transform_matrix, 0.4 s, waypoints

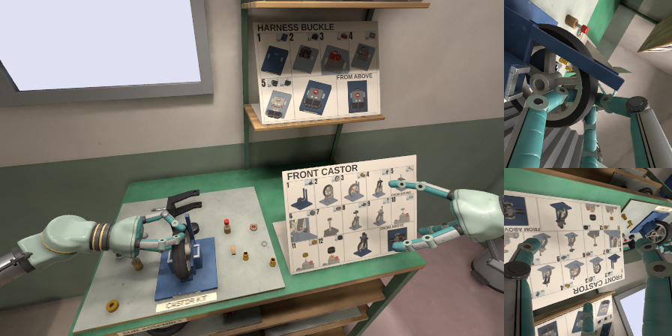R 446 -322 239, 44 56 -70, -11 81 58, 142, tips 0 -82 147, 71 41 147, -71 41 147. L 430 204 159, 27 -93 -26, 85 11 51, 19, tips 0 16 143, 22 -10 145, -12 -3 142. Base. Camera 111 5 614, 80 5 -59, 6 -100 0
right matrix: -0.889 -0.108 0.445 0.446 0.183 0.806 0.562 -0.322 -0.420 0.581 -0.697 0.239; gripper: 0.142; thumb: 0.000 -0.082 0.147; index: 0.071 0.041 0.147; middle: -0.071 0.041 0.147
left matrix: 0.442 0.855 0.272 0.430 0.363 0.106 -0.926 0.204 -0.820 0.508 -0.264 0.159; gripper: 0.019; thumb: 0.000 0.016 0.143; index: 0.022 -0.010 0.145; middle: -0.012 -0.003 0.142
base: 0.000 0.000 0.000

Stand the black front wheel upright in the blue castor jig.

right matrix: -0.889 -0.108 0.445 0.446 0.184 0.806 0.563 -0.322 -0.419 0.582 -0.697 0.239
left matrix: 0.450 0.849 0.275 0.431 0.366 0.105 -0.925 0.204 -0.814 0.517 -0.264 0.158; gripper: 0.029; thumb: 0.000 0.023 0.143; index: 0.026 -0.013 0.145; middle: -0.018 -0.008 0.143
